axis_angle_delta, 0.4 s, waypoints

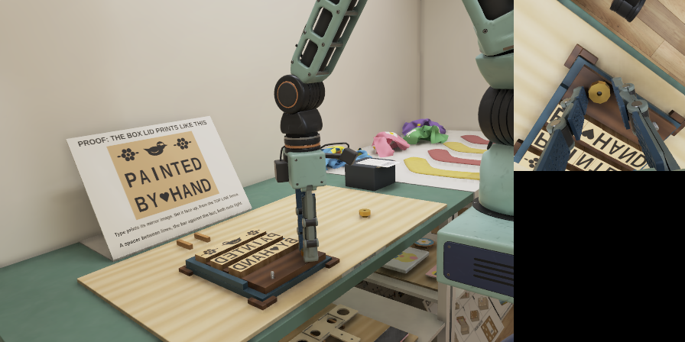R 345 150 59, 0 0 -100, -77 64 0, 37. Base. Camera -134 728 379, 70 -68 -22, -71 -70 -8

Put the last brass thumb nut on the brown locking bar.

position: 0.0 -0.7 1.5; rotation: -0.98 0.17 -0.08 0.5
base: 0.0 0.0 0.0
